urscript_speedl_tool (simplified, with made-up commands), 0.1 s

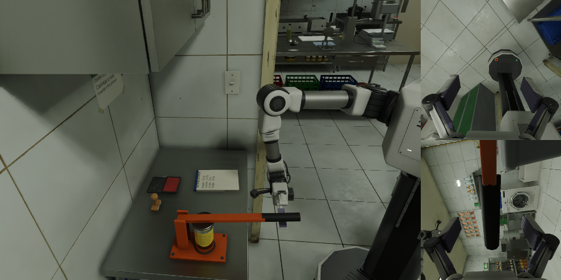R 213 681 618, -11 -2 -99, 10 100 -3, 96. L 501 338 219, 0 100 0, -62 0 78, 96. Camera 1664, -2 52 85, 100 4 0

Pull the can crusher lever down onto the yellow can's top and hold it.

right: speedl(in_tool([-0.003, -0.004, -0.154, 0.00, 0.00, 0.00]), a=5)
right: rq_move(1)
left: speedl(in_tool([0.000, -0.001, 0.000, 0.00, 0.00, 0.00]), a=5)
left: rq_move(0)
